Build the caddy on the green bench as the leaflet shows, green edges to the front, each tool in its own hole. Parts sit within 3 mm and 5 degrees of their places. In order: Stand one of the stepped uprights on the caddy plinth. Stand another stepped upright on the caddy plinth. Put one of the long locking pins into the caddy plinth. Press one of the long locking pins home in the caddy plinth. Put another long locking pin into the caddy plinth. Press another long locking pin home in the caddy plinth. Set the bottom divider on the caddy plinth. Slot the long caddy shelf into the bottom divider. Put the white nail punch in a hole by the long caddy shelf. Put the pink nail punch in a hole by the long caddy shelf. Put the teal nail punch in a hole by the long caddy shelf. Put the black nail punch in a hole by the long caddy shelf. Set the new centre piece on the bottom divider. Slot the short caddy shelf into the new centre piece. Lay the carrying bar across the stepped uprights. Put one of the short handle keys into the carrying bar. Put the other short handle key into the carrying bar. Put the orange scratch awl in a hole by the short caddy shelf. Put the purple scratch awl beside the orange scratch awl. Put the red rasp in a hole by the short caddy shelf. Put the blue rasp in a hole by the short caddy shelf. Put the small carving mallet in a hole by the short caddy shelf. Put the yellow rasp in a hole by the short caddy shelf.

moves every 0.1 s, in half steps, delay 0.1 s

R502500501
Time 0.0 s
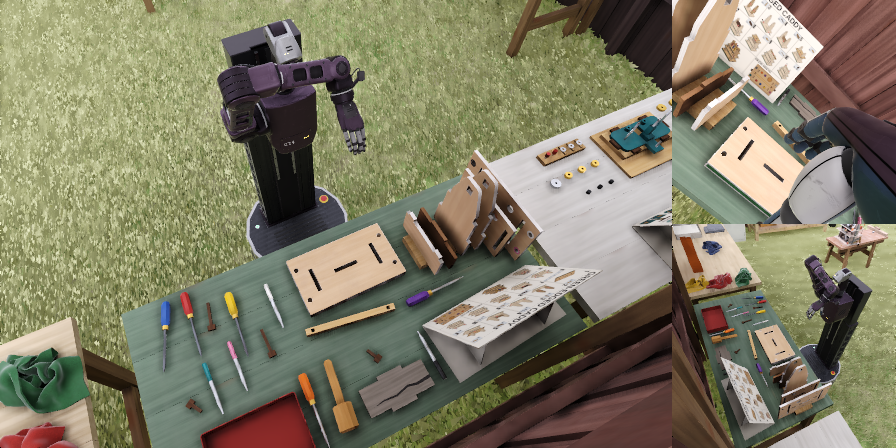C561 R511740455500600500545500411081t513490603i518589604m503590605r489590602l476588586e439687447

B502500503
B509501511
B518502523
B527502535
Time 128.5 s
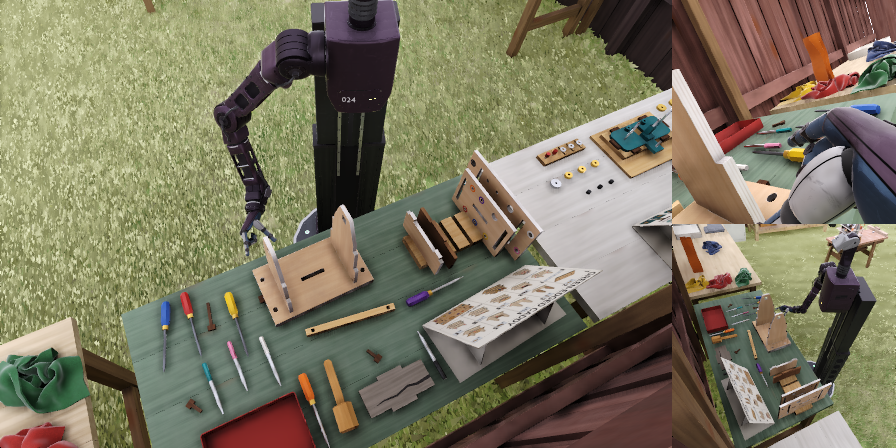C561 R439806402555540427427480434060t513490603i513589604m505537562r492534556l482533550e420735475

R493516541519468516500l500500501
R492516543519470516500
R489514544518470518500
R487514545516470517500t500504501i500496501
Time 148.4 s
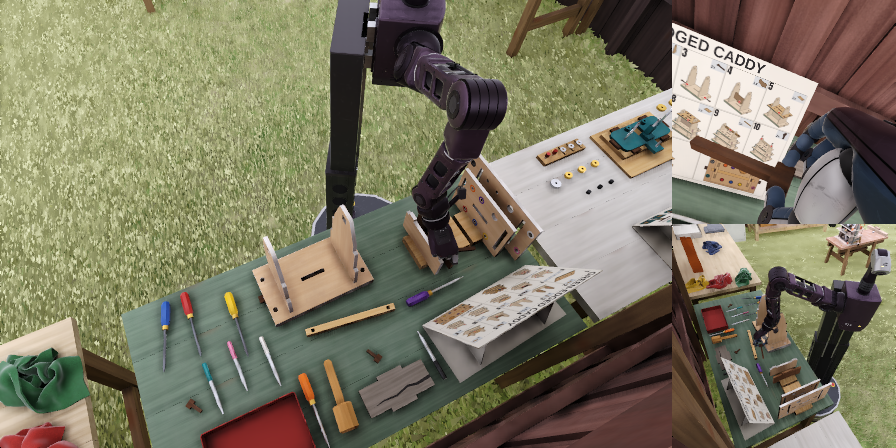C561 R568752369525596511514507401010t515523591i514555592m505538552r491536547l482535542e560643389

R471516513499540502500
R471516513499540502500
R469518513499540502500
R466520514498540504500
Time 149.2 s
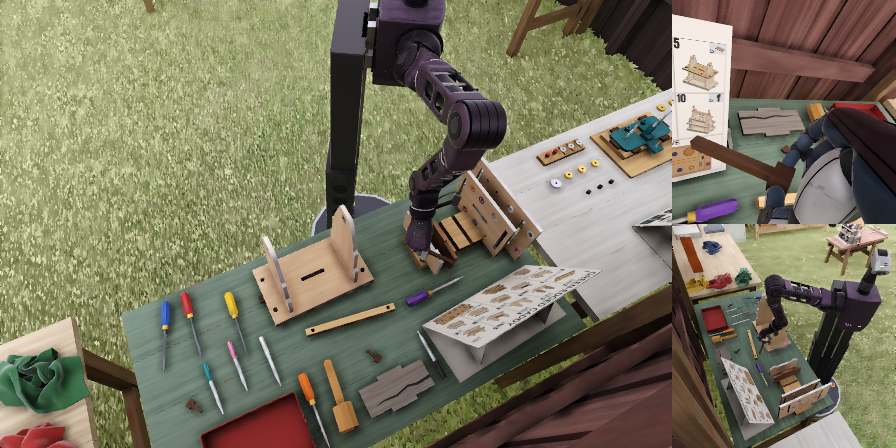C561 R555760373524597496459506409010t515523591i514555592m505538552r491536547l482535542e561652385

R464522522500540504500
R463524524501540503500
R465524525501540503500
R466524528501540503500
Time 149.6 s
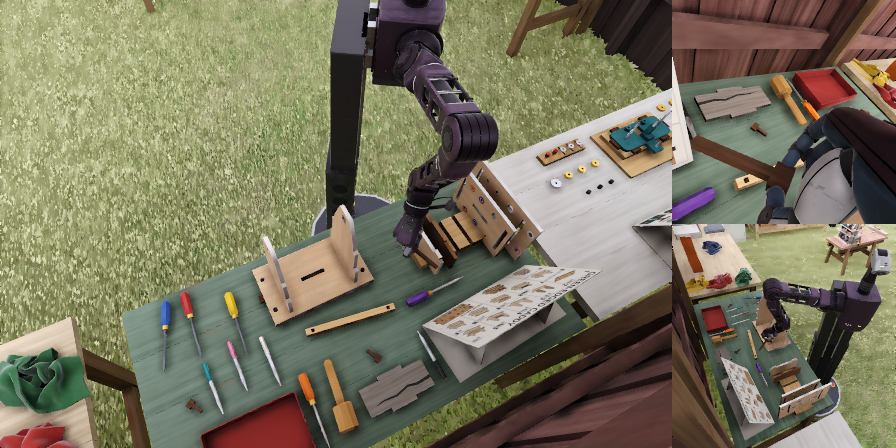C561 R548764377521597491439506421010t515523591i514555592m505538552r491536547l482535542e559658382

R468524529501540503500
R467526530501540503500
R467528530501540503500
R470528534503540504500
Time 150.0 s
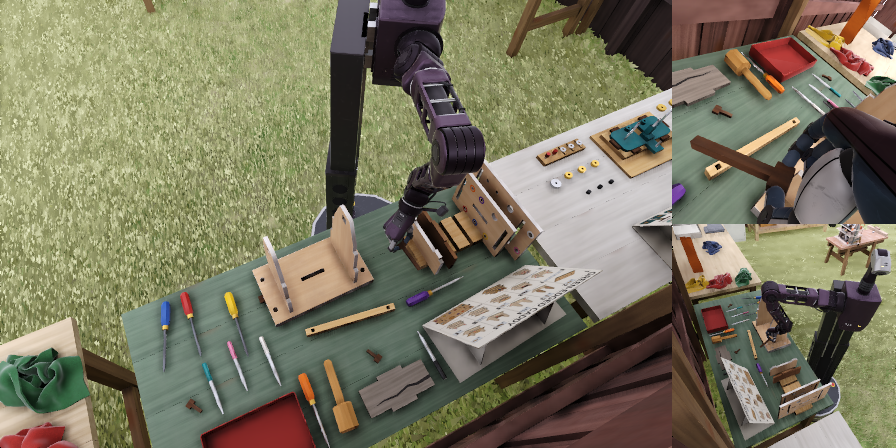C561 R541769382516598486419505441010t515523591i514555592m505538552r491536547l482535542e554665380

R471528535504540502500
R473528536502538501500
R476530535502538501500
R479530538504540502500
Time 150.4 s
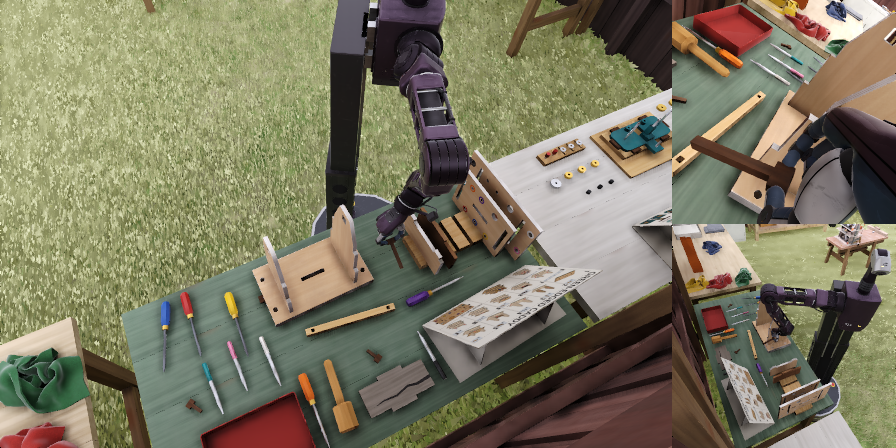C561 R536775389511598484406505466010t515523591i514555592m505538552r491536547l482535542e549673379

R481532538504540502500
R485532539504540502500
R486532538504540502500
R489532539504540500500
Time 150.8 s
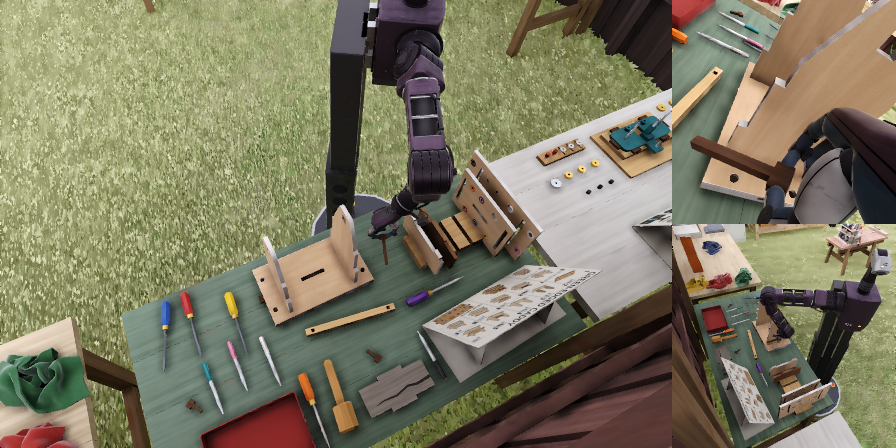C561 R531783397505599485400504497010t515523591i514555592m505538552r491536547l482535542e543680379

R492534538504540500500
R495534538504540500500
R497536537503540499500t500521487
R502536537503538499500
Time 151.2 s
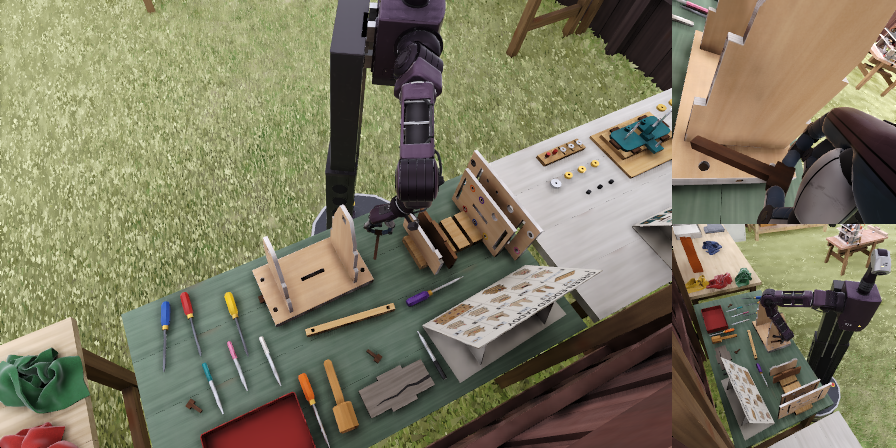C561 R530789404501599486402504521010t515523591i514555592m505538552r491536547l482535542e539688379

R507536535504538497500
R510536534504540497500
R511538532504540497500
R517538529504540497500
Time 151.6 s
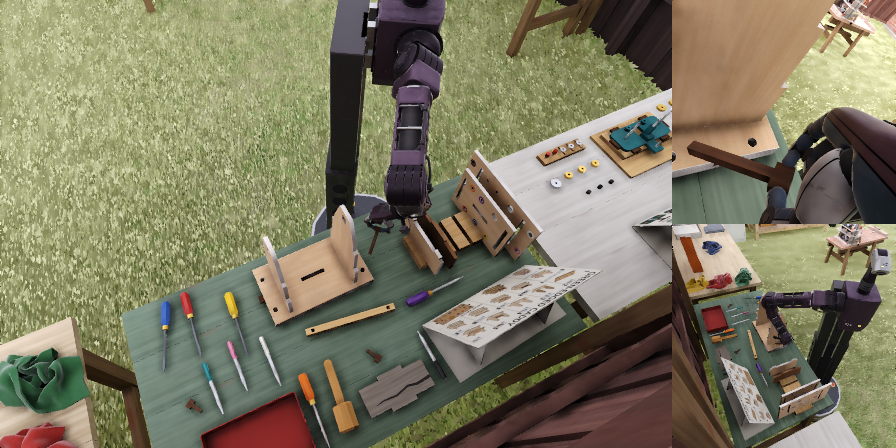C561 R532797410499599488412505547010t514523591i514555593m505538552r491536547l482535542e535695381

R522540527504538497500
R523550525504536497500
R522560522504532497500
R513564513501522498500
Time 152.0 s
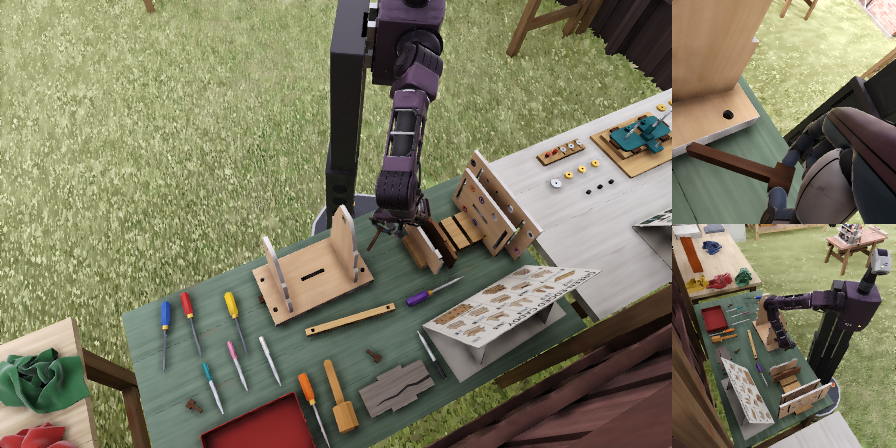C561 R536807415498600491427505568010t513523591i514555593m505538552r491536547l482535542e531705385

R505560507
R501540503500502500500
R501516503
hold
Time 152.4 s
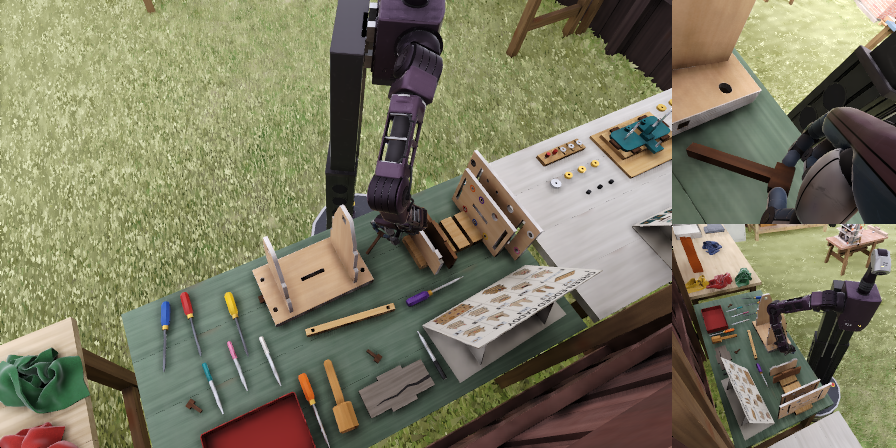C561 R536815416498600492430505571010t513523591i514555593m505538552r491536547l482535542e529713389

hold
hold
R499506502496502504500
R499512502491504509500
R499514502489506513500
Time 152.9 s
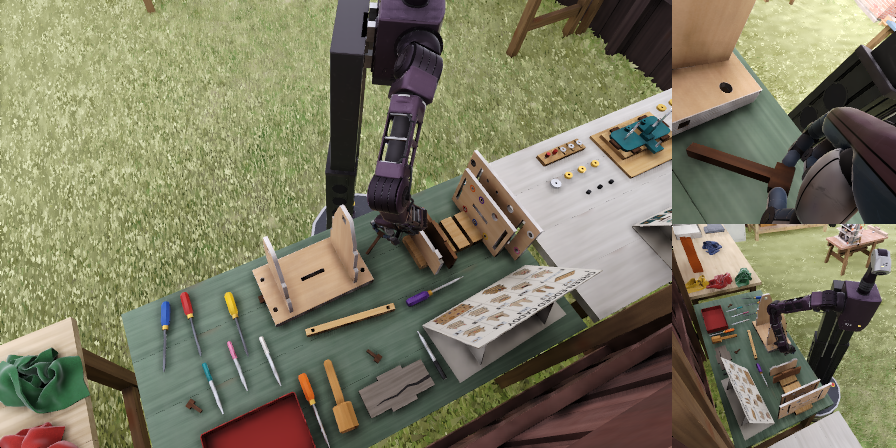C561 R536816416496599490430505571010t513523591i514555593m505538552r491536547l482535542e529715390

R497514501488506514500
R497516501488506514500
R497516501487506513500
R497514501487506512500
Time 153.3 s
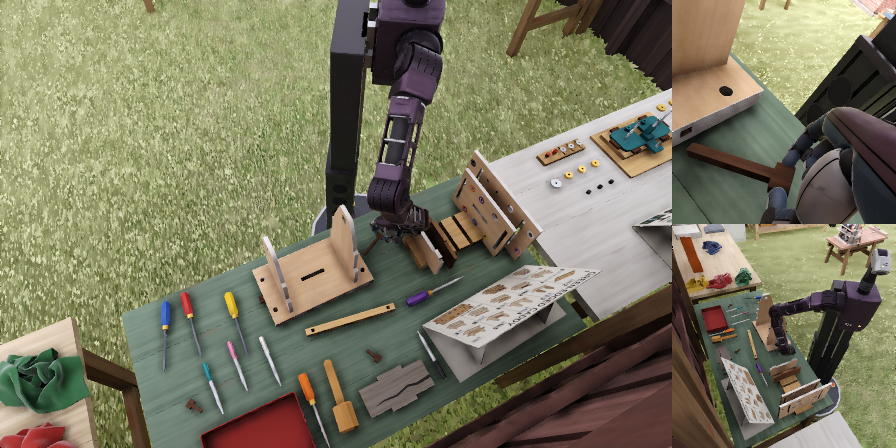C561 R535819415486598483433504574010t513523591i514555593m505538552r491536547l482535542e530720393

R499512502490504511500
R499508502494502508500
hold
hold
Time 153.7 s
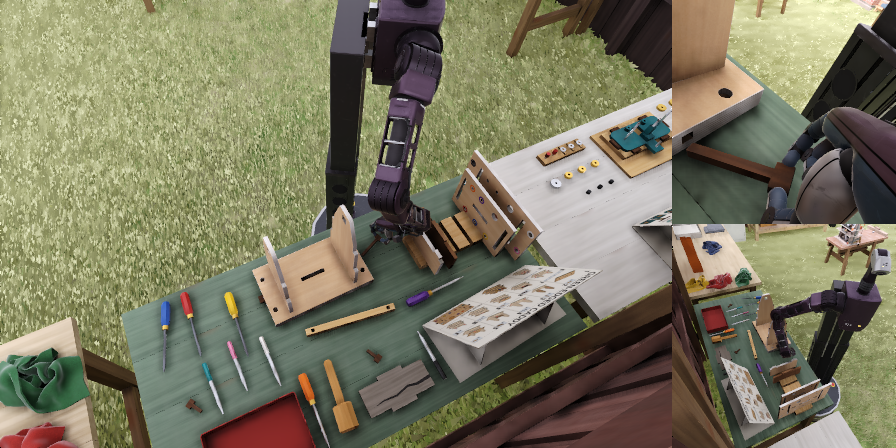C561 R534821415480595478434504575010t513523591i514555593m505538552r491536547l482535542e531723395

hold
hold
R500500500
hold
R500500500t503521488i505478485
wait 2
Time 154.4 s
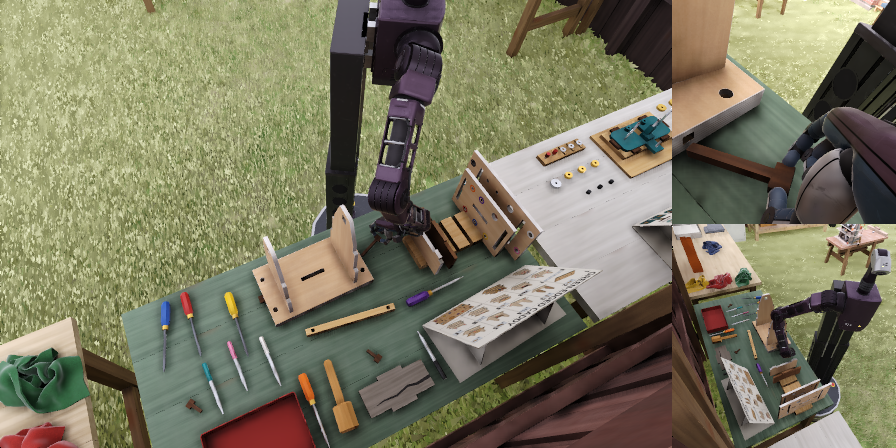C561 R534821415480595478434504575010t513523591i514555593m505538552r491536547l482535542e531723395

R500500500500502500500
R496500498
R494500499
R492498498
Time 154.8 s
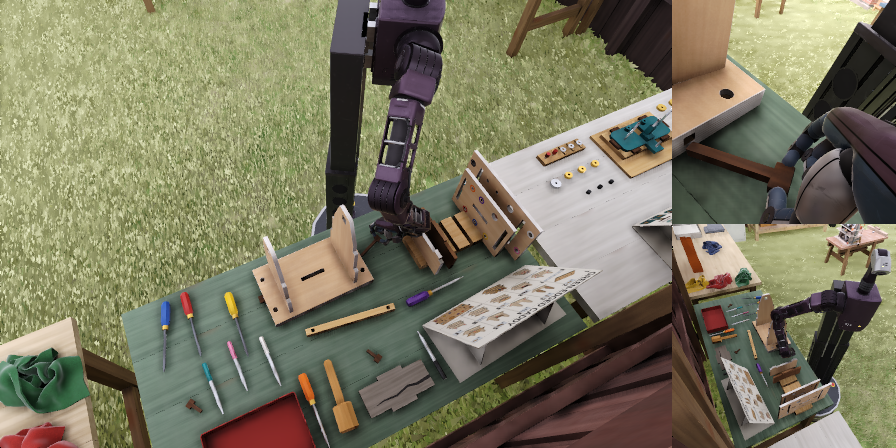C561 R533822414479595478435504576010t514523591i515555593m505538552r491536547l482535542e530723394

R494498499
R495496502499500502500
R494494504
R493492505
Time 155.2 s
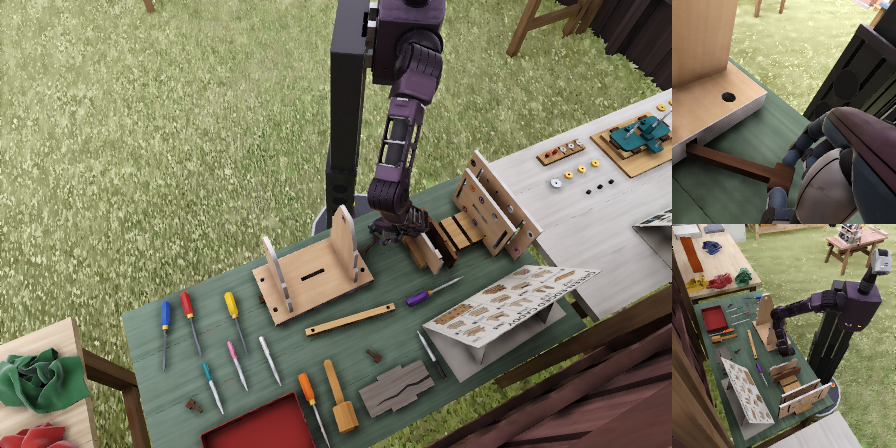C561 R532821414479595478435504576010t513523591i515555593m505538552r491536547l482535542e530722394

R493492505
R495494506
R497496505499504502500
R502502501496508507500
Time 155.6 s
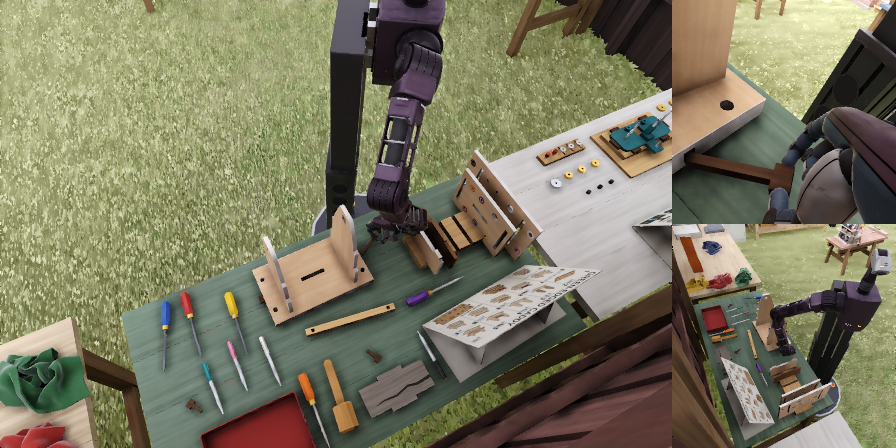C561 R531820415479595478435504576010t512524591i515555593m505538552r491536547l482535542e529721393

R506506496495512511500
R510510494494514513500
R508510493494514513500
R506510492494514513500t506520489i504479486
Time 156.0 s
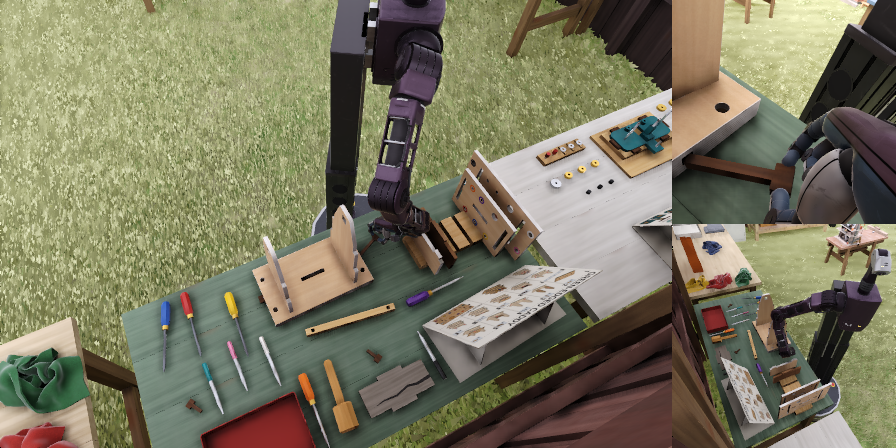C561 R532821414470593477441502581010t511524591i515555592m505538552r491536547l482535542e531725395

R504510493495512511500
R502510492495512511500
R500510491495512511500
R497498501501498498500
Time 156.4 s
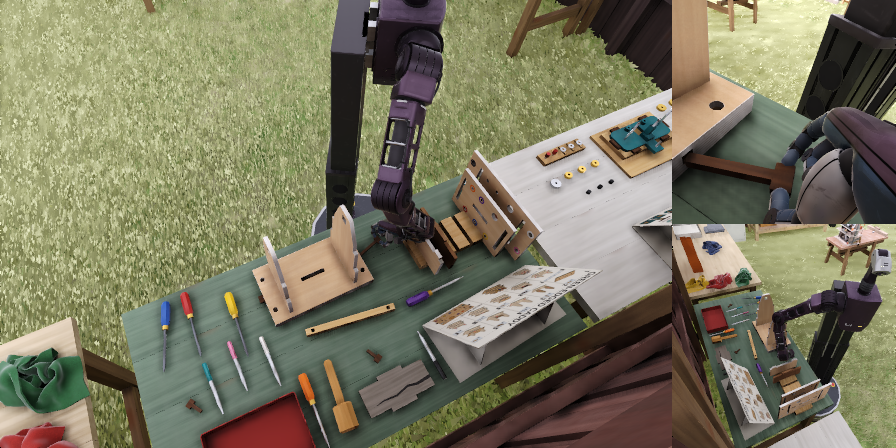C561 R534823413462589476449501586010t512524591i515555592m505538552r491536547l482535542e534728398

hold
hold
hold
Rt507521488
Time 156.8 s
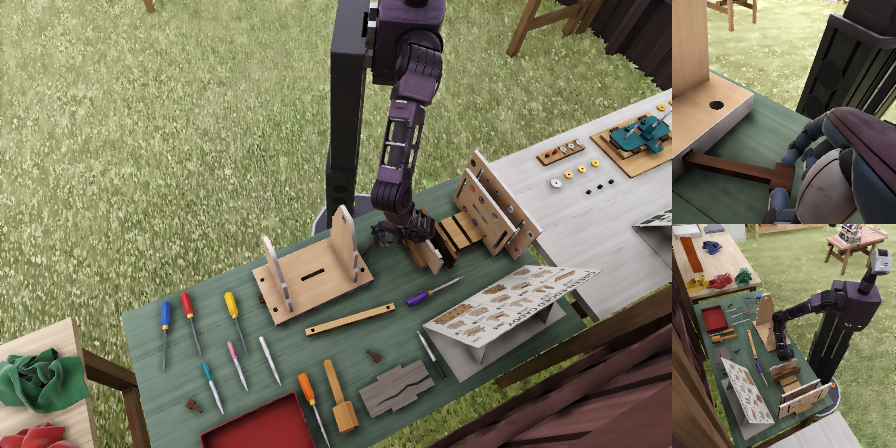C561 R534822413464590476447501585010t512524591i515555592m505538552r491536547l482535542e533727397

hold
R499500502
R504500504
R509500509
